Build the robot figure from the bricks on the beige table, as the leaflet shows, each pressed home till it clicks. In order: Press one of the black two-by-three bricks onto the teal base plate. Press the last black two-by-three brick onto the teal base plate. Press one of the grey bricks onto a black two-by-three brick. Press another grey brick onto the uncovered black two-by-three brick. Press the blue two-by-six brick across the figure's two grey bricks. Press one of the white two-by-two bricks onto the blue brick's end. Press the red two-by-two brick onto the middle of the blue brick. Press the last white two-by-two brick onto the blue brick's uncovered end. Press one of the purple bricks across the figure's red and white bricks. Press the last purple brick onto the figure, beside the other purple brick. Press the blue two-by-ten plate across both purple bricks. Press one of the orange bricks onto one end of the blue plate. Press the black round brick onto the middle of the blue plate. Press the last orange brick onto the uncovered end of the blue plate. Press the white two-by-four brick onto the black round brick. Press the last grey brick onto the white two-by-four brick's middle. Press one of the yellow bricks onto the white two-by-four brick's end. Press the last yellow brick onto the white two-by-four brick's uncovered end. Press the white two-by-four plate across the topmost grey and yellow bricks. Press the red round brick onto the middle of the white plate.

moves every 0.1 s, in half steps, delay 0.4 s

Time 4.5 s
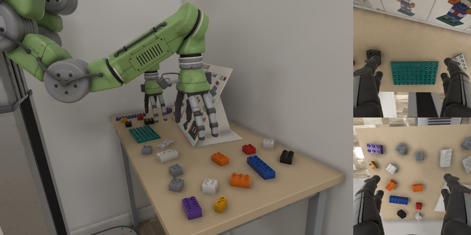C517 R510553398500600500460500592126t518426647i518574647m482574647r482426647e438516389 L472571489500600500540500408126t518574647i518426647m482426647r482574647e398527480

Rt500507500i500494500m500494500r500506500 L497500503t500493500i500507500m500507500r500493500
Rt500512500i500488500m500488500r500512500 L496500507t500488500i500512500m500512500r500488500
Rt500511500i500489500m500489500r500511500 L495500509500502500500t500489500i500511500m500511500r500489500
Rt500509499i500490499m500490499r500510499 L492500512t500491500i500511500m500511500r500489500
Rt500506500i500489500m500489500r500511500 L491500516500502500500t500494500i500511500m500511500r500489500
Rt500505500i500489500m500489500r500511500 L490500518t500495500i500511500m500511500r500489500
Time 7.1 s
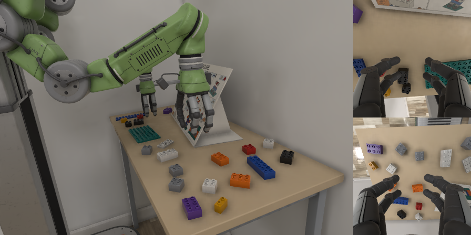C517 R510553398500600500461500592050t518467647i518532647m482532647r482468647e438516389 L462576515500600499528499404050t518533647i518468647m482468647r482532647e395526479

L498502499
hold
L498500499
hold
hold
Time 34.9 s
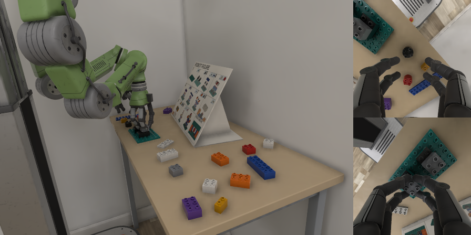C517 R461578474500600499538501593002t520491645i518509645m482512645r482488646e440533403 L435571517500600500408500539050t519533646i518467646m482467646r482533646e382529465

R499522496
hold
hold
R499512496
R499502496
R499502496
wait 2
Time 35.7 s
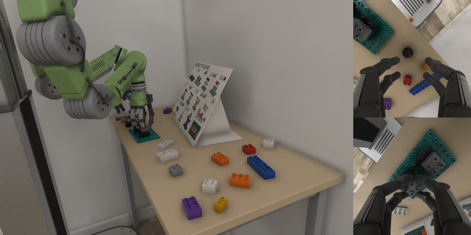C517 R461578475501600500538500593001t520491644i518508645m482511645r482487645e440533403 L435571517500600500408500539050t519533646i518467646m482467646r482533646e382529465

R499496496
R499490496
R502488501502500501500
R501490502
R500494500502500501500
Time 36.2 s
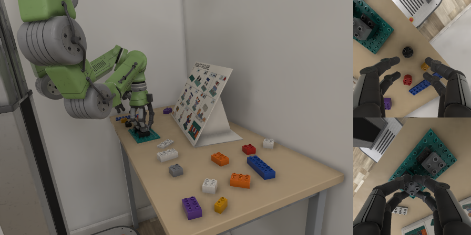C517 R461578474500600499538500593002t520491644i518508645m482511645r482487645e440533403 L435571517500600500408500539050t519533646i518467646m482467646r482533646e382529465

hold
R499504498
R500506500
R500504500
hold
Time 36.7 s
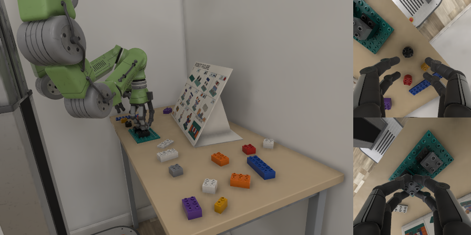C517 R461576475500600500538500593002t520491644i518508645m482511645r482487646e440533403 L435571517500600500408500539050t519533646i518467646m482467646r482533646e382529465

R499500498
hold
hold
R499502498
R497502497499500498500
R499502498
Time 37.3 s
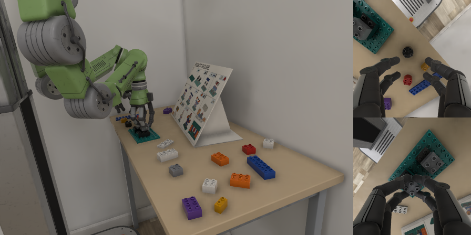C517 R461577475500600501538500593002t520491644i518508645m482511645r482487646e440533402 L435571517500600500408500539050t519533646i518467646m482467646r482533646e382529465

R499504498
R501504498
R501506498
R499510498
R499512498
R499516498
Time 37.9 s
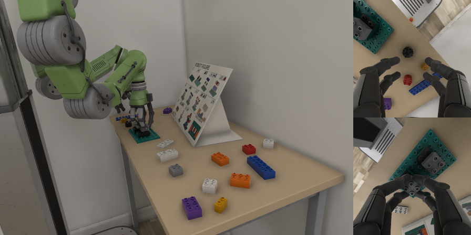C517 R461578474501600500538500593002t520491644i518508645m482511645r482487646e440533402 L435571517500600500408500539050t519533646i518467646m482467646r482533646e382529465

R499518498
hold
R499516498499500502500
hold
hold
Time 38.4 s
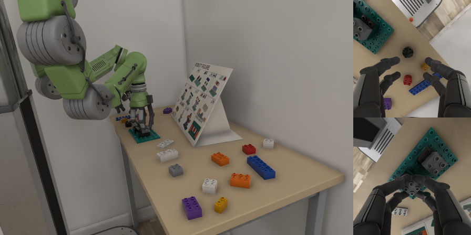C517 R461579474501600500538499593001t520491644i518508645m482511645r482487645e440533402 L435571517500600500408500539050t519533646i518467646m482467646r482533646e382529465

R499508498t499512494i500480490m500480490r500522490
R499500498t500504498i500493497m500493497r500508497
Rt500499500i500501500m500501500r500499500
R499500498r500499500
Rt499499500i500501500m500501500r500499500
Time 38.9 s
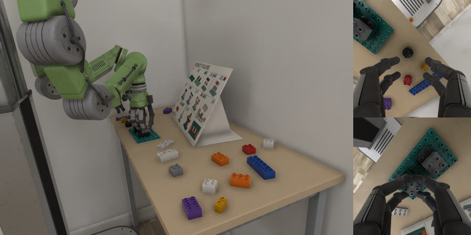C517 R461579474501600501538499593002t520491644i518508645m482511645r482487645e440533402 L435571517500600500408500539050t519533646i518467646m482467646r482533646e382529465

R499498498t499498500i500502500m500502500r500498500
R498492499t499493500i500507500m500506500r500494500
R501482498500498500500t499485501i500516500m500514500r500487500
R501468496500494500500t499479501i500522500m500519500r500481500
R505458489500488500500t499485501i500516501m500514501r500487501
R518460476500478500500t499493501
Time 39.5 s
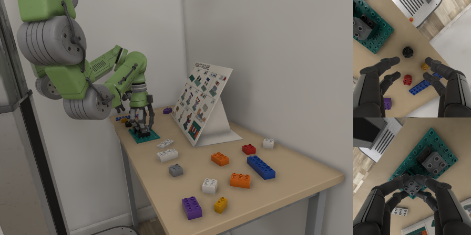C517 R461579474500600500537500593007t520489645i518511646m482514646r482485646e440533402 L435571517500600500408500539050t519533646i518467646m482467646r482533646e382529465

R533470460500470500500
R543480448498466499500
R546490443498464499500
R547496441500462500500
R549498442500462500500
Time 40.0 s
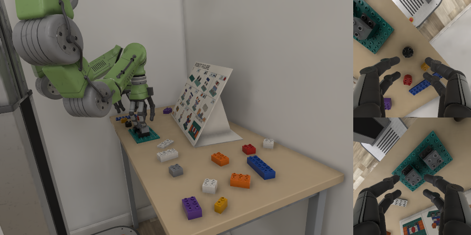C517 R463571472500600501528499596049t519467646i518532647m482532646r482467647e440531401 L435571517500600500408500539050t519533646i518467646m482467646r482533646e382529465

R549498442498462499500
R549500442499464498500
R548500443499464498500
R550500444498462499500
R552502445498462499500
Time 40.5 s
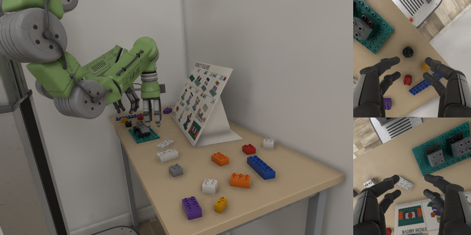C517 R474568458500600501497499600050t518467647i518533647m482533647r482467647e438529393 L435571517500600500408500539050t519533646i518467646m482467646r482533646e382529465

R552502445499462498500
R553500447499462498500
R555502448498462499500
R557502450498462499500
R558502453499462498500
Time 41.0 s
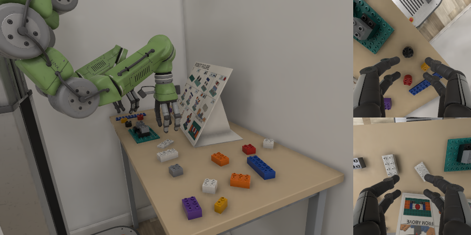C517 R490568441499600501459499591050t518467647i518533647m482533647r482467647e437526389 L435571517500600500408500539050t519533646i518467646m482467646r482533646e382529465

R560502453499462498500
R562502454499464498500
R561502458501464498500
R562502460501462498500
R564504461499462498500
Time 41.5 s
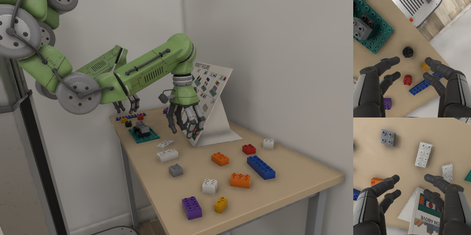C517 R505568427499600501429499571050t518467647i518533647m482533647r482467647e440524391 L435571517500600500408500539050t519533646i518467646m482467646r482533646e382529465

R564504461499462498500
R565504463499462498500
R565504465498464499500
R565504463498464499500
R565504463501462498500
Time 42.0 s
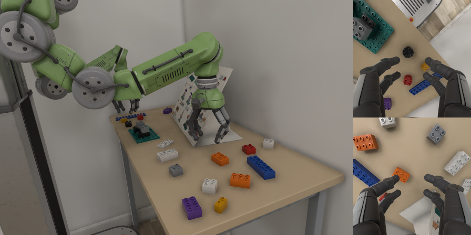C517 R523569415500600501409499542050t518467647i518533647m482533647r482467647e450522393 L435571517500600500408500539050t519533646i518467646m482467646r482533646e382529465

R565508465501462498500
R562512466501464498500e552470495 Le500502500
R552520472499466496500e543476494
R540526479499472496500e533492495
R523528486501482498500e520502497
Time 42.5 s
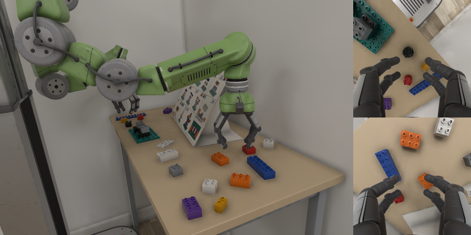C517 R539571406499600500401499511050t518467647i518533647m482533647r482467647e466518394 L435571517500600500408500539050t519533646i518467646m482467646r482533646e382529465

R510522495501492498500e509504498
R501512498e500504500
R498502501
hold
hold
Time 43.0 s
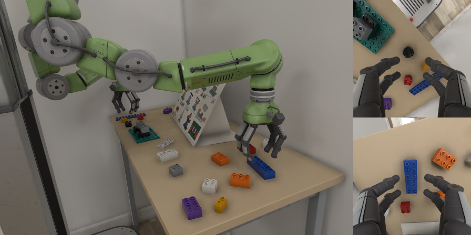C517 R554576398499600500402499480050t518467647i518533647m482533647r482467647e478513392 L435571517500600500408500539050t519533646i518467646m482467646r482533646e382530465

R498516501t500503500i500497500m500497500r500503500
R498530501t500505500i500495500m500495500r500505500
R500528500t500505500i500495500r500505500
R500518500t500505500i500495500m500495500r500505500
R496510499t500505500i500495500m500495500r500506500
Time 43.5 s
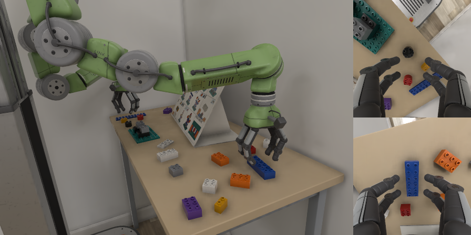C517 R555579398500600500402500478050t518467647i518533647m482533647r482467647e478514392 L435571517500600500408500539050t519533646i518467646m482467646r482533646e382530465

Rt500505500i500495500m500495500r500506500
R498498499t500505500i500495500m500495500r500506500
Rt500505500i500495500m500495500r500506500
Rt500506500i500495500m500495500r500506500
Rt500507498i500490497m500490497r500510497
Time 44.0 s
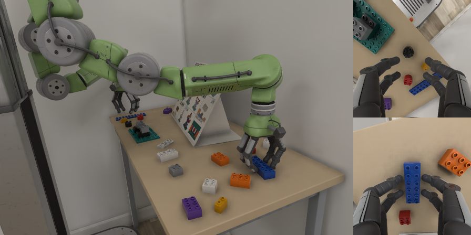C517 R555585398500600500402500478036t518474647i518526647m482526647r482473647e478516392 L435571517500600500408500539050t519533646i518467646m482467646r482533646e382530465

R498496499t500520491i500470487m500471487r500529487
R498490501t500531483i500455473m500456474r500543473
R493474502t500534480i500452469m500453470r500546469
R486462506500498500500t500533481r500545470
R468458517r500544471
R446464528500496500500t500532482
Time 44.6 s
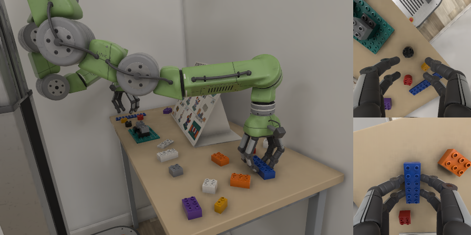C517 R555585398500600500402500478026t518480647i518522647m482522646r482480647e478516392 L435571517500600500408500539050t519533646i518467646m482467646r482533646e382530465

R428472539
R413476545499496502500
R406482549499494502500
R405486551499494502500
R407486552499496502500
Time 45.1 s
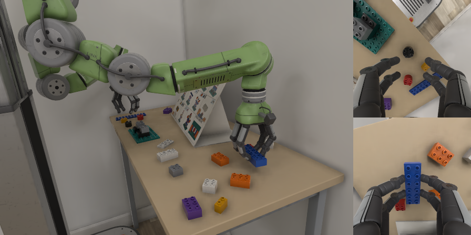C517 R548576402501600500403501476025t518482646i518522646m482522646r482481646e471516393 L435571517500600500408500539050t519533646i518467646m482467646r482533646e382530465

R409486552501496502500
R410488557501494502500
R411490561
R414490564501496502500
R417490567501494502500
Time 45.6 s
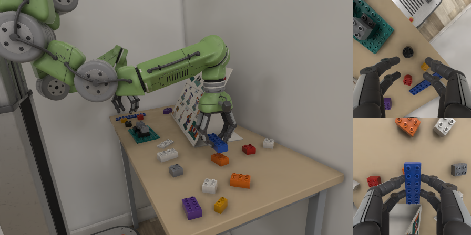C517 R524571415501600499404501472025t518482646i518522646m482522646r482481646e450518393 L435571517500600500408500539050t519533646i518467646m482467646r482533646e382530465

R421492568501494502500
R422494571501496502500
R425494576499496502500
R428494579501494502500
R432494582501494502500
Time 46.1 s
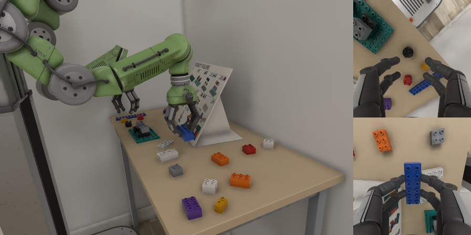C517 R500568432501600500405501468024t518482646i518522646m482522646r482481646e437518389 L435571517500600500408500539050t519533646i518467646m482467646r482533646e382530465

R432494582501496502500e515498527
R431494584502496501500e515498534
R434496582502496501500e513500541
R434500580501496502500
R438504575501494502500
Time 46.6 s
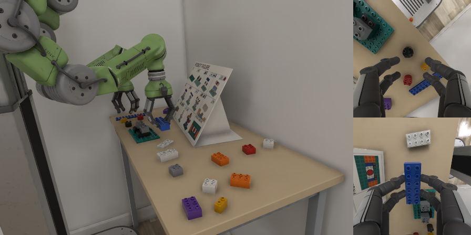C517 R481566452501600499407501463024t518482646i518522646m482522646r482481646e437519391 L435571517500600500408500539050t519533646i518467646m482467646r482533646e382530465

R450514562
R463524545502498501500i500452469m500453470r500544473
R478526525
R491524510
R498516501
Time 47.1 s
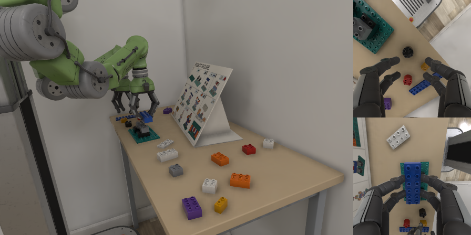C517 R463565474501600499409500459024t518482646i518522646m482522646r482481646e440519403 L435571517500600500408500539050t519533646i518467646m482467646r482533646e382530465

R499510498
R498504499502498501500
R498502499
hold
R501500498
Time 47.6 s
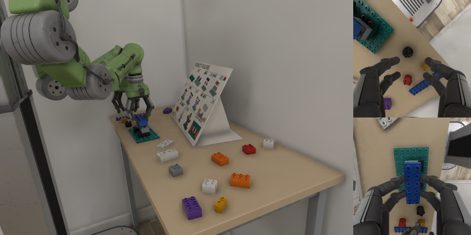C517 R458572481501600499409500458024t518482646i518522646m482522646r482481646e440521407 L435571517500600500408500539050t519533646i518467646m482467646r482533646e382530465

hold
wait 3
R502500501499500502500
R503500503
R501500502499500502500
R500502500
